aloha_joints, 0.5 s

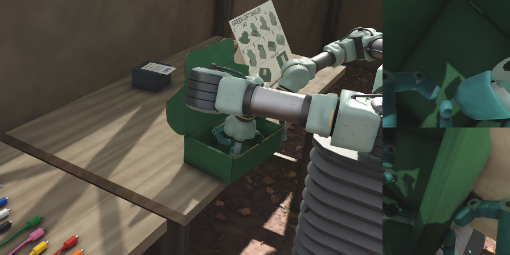R joints 75 53 -97 118 -115 48 -20, 450 -119 794, 18 57 -80, -24 -77 -60, 85, tips 0 -111 127, 17 10 108, -16 14 108. L joints 92 15 -111 108 -134 76 -38, 480 -5 794, 26 -12 -96, -45 -89 -1, 81, tips 0 108 129, 16 -9 108, -16 -10 108. Torso joints 295. Base. Camera -68 1107 1539, 46 -75 -48, -84 -55 5
[1.604, 0.266, -1.940, 1.887, -2.334, 1.330, -0.669, 0.57, 0.000, 0.108, 0.129, 0.016, -0.009, 0.108, -0.016, -0.010, 0.108, 1.306, 0.926, -1.687, 2.063, -2.016, 0.843, -0.356, 0.60, 0.000, -0.111, 0.127, 0.017, 0.010, 0.108, -0.016, 0.014, 0.108, 0.295, 0.000, 0.000, 0.000]

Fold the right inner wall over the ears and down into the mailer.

[1.633, 0.203, -1.918, 1.869, -2.308, 1.372, -0.654, 0.60, 0.000, 0.114, 0.125, 0.016, -0.010, 0.108, -0.017, -0.009, 0.108, 1.296, 0.913, -1.688, 2.061, -2.046, 0.844, -0.325, 0.59, 0.000, -0.111, 0.127, 0.017, 0.009, 0.108, -0.017, 0.010, 0.108, 0.295, 0.000, 0.000, 0.000]
